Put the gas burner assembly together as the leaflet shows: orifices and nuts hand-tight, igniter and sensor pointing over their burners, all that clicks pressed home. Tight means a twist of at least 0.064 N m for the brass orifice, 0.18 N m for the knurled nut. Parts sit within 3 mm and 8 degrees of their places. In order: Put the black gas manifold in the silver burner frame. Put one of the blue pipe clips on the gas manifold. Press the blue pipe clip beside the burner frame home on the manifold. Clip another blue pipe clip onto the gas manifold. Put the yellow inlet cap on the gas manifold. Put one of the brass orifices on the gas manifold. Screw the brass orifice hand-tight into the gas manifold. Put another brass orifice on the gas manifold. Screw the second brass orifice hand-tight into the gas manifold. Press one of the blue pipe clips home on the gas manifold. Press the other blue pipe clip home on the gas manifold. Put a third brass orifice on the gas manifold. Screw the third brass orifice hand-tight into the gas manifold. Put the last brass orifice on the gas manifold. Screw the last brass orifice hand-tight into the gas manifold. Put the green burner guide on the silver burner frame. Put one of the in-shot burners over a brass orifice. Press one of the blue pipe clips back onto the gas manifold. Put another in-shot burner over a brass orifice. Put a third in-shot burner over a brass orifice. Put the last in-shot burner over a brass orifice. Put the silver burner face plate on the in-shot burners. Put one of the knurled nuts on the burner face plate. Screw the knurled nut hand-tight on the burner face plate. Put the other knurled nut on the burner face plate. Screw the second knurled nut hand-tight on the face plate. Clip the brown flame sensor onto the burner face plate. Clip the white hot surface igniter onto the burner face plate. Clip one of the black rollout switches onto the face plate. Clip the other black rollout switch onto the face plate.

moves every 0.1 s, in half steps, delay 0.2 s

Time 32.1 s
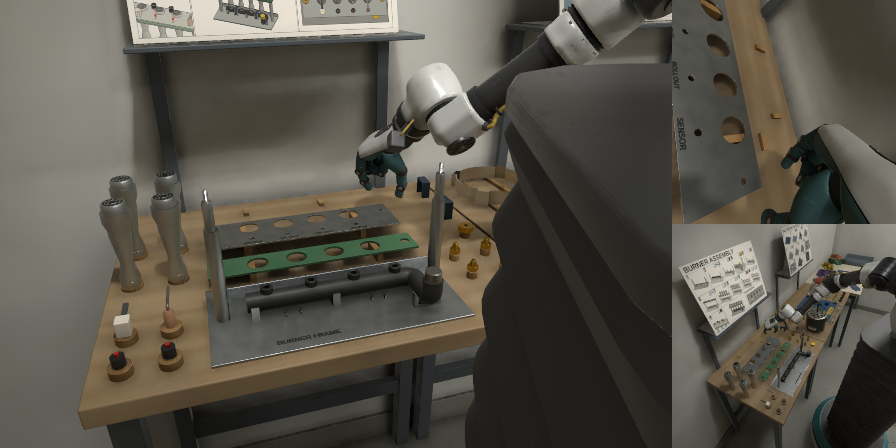C526 R520582456515595526416499555030t515515624i515579625m506543574r490540566l479539560e588491391

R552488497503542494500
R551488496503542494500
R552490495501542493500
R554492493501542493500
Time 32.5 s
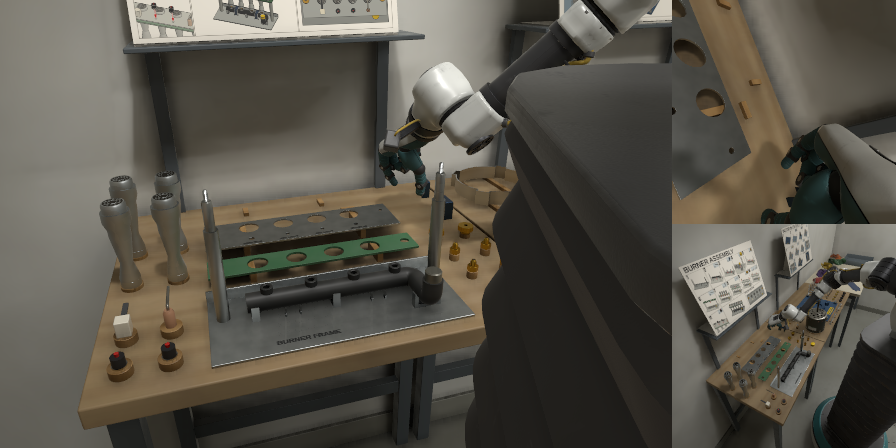C526 R532581457526594522437499578030t515515624i515579625m506543574r490540566l479539560e590486393

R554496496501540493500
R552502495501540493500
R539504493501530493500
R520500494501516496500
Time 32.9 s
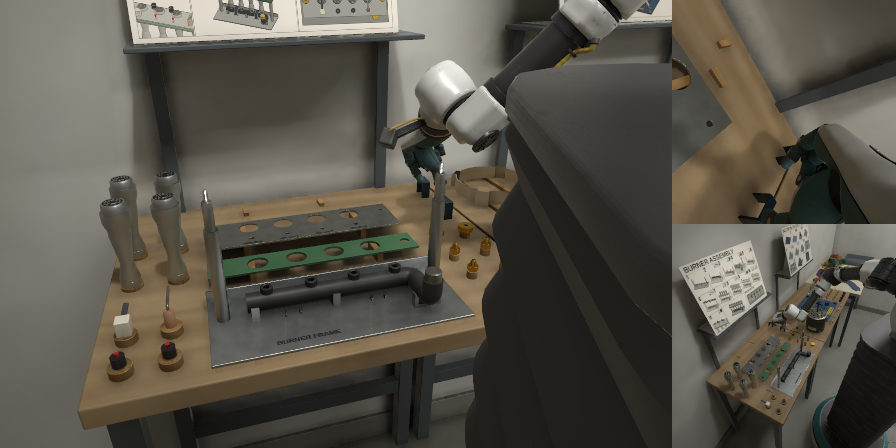C526 R542580456534593516458500591030t515515624i515579625m506543574r490540566l479539560e590482394

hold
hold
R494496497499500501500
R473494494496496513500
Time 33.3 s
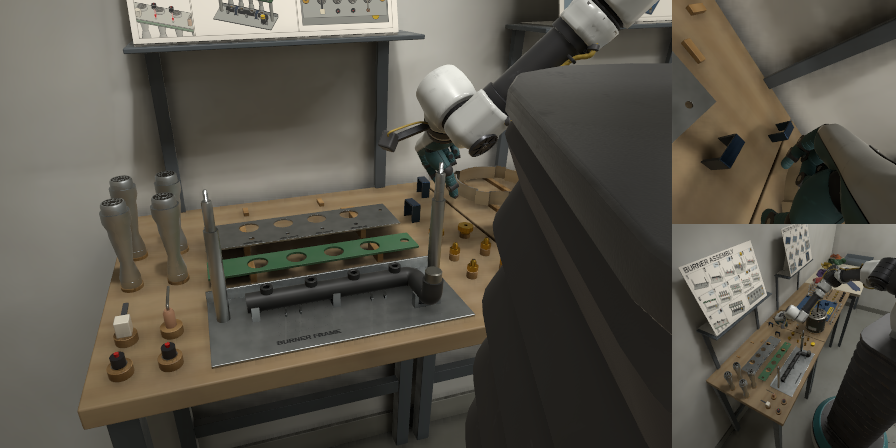C526 R548581455539592510474500597030t515515624i515579625m506543574r490540566l479539560e591484393

R447490491493492524500
R433490489492488528500
R436494489492488526500
R459496491
